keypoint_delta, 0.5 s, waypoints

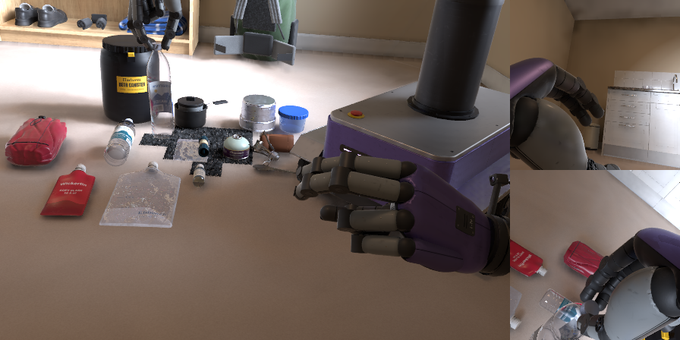R -268 369 1530, 5 100 -7, -99 4 -12, 19, tips 27 59 217, 41 104 220, 11 104 219, -18 75 98, -39 73 89. L 135 388 680, -87 29 40, 47 74 49, 87, tips 27 -25 218, 41 -138 219, 11 -138 219, -17 -70 115, -37 -69 104. Camera 755, 3 45 89, 100 -7 0

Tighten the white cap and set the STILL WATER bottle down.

R487550560475502516505498516t502529490i497484495m500488495r500500500l501500500 L500500500498498498501505503t500500500i500500500m500500500r500500500l501500500
